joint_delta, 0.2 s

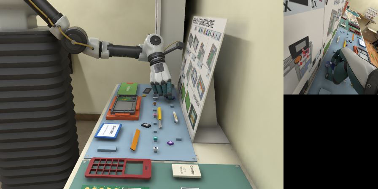R joints 35 -3 50 -43 -81 113, 575 -312 827, 27 -5 -96, -18 -98 0, 10, tips 18 29 107, 18 64 108, 6 43 69, -10 40 61, -21 39 56. Torso joints 398. Base. Camera 361 -1104 1132, 12 93 -34, 99 -13 0

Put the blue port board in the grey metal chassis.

R500500499500501501496t500502499i500496499m500500498r500500498l500500499 B500500500
